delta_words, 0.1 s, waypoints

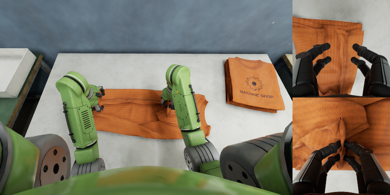R 122 677 309, 0 100 0, -100 0 3, 0, tips 18 -5 148, 18 10 148, -18 8 148, -18 -8 148. L -241 621 298, 0 97 26, 1 -26 97, 50, tips 18 33 147, 18 -33 147, -18 -33 146, -18 33 147. Base. Head 0 63. Camera 722, 0 89 45, 100 0 0

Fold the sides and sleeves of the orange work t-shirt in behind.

R up 10 near 10 ccw 7 open 1t500536475i500451462m500453462r500547461 L left 1 up 1 tipaway 0 open 1t500500500i500500500m500500500r500500500 B500500500
